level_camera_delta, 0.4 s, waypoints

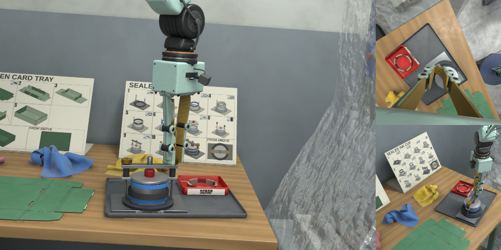R -15 306 1214, 0 100 0, -58 0 -82, 26. Camera 451, 1 18 98, 100 -7 0

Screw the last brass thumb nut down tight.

R500500500501574500492
